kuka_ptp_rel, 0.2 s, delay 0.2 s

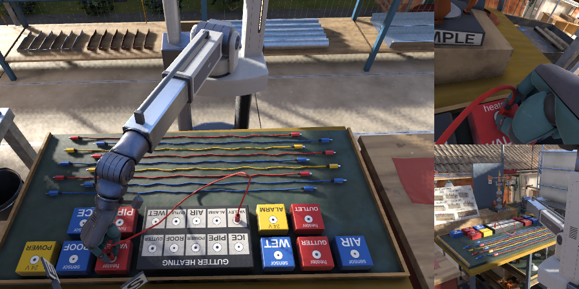R joints 23 95 227 -3 -52 31, 832 -314 72, 25 17 -95, 68 -74 4, 0, tips 15 42 121, 17 63 122, 7 33 70, -8 29 64, -17 31 57. Torso joints 575. Base. Camera 1138 -63 849, -64 4 -77, 7 100 0

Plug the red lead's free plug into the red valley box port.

PTP_REL {A1 -0.09, A2 -0.02, A3 -1.0, A4 -0.56, A5 0.01, A6 1.01}
